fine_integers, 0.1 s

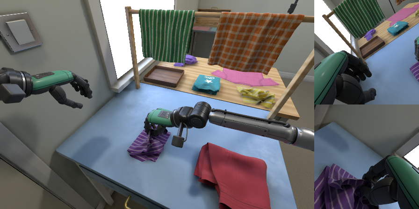R 496 71 850, 12 28 -95, 37 88 30, 0, tips 16 43 123, 22 55 126, 4 52 124, -13 48 122, -28 51 109. L 472 276 1018, 28 -22 -93, -87 36 -34, 24, tips 15 -27 124, 21 -66 125, 4 -67 125, -12 -67 121, -27 -69 109. Base. Head 6 32. Camera 155 9 1282, 76 8 -64, 10 -100 -1
49564,7124,85001,5960,29882,4562,0,1605,4268,12295,2175,5514,12565,446,5185,12439,-1274,4848,12160,-2754,5069,10939,47199,27605,101805,-16349,24900,-5177,2441,1508,-2704,12412,2096,-6611,12525,384,-6678,12479,-1224,-6694,12143,-2748,-6863,10943,0,0,0,998,5505

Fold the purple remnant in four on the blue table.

50073,8614,85995,5997,29882,4422,0,1706,5770,11671,2041,4364,12123,476,4959,12298,-1274,4842,12161,-2757,5063,10939,47202,27599,101804,-16349,24902,-5179,2476,1493,-2673,12415,2095,-6693,12518,381,-6724,12468,-1222,-6699,12140,-2740,-6844,10937,0,1,1,984,5505
